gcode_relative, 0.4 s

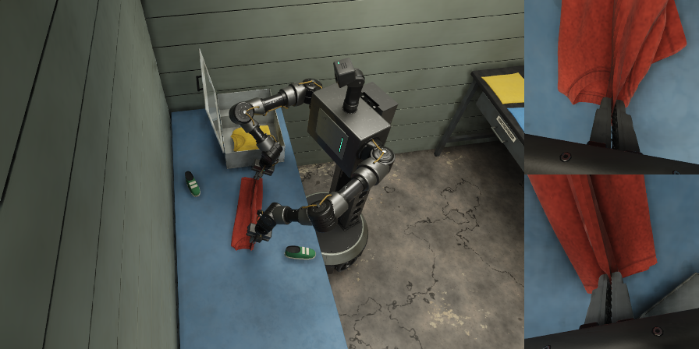R 419 -198 49, 27 -21 -94, 74 -57 34, 3. L 633 121 48, 27 -21 -94, -74 58 -34, 4. Base. Camera 1061 915 1772, -31 -52 -80, -86 51 0

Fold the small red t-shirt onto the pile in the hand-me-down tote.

T1 G91 G1 X-16.0 Y12.1 Z-6.9 A0.0 B0.0 C0.0 S3.5
T2 G91 G1 X-8.9 Y6.9 Z-6.7 A0.0 B0.0 C0.0 S2.6
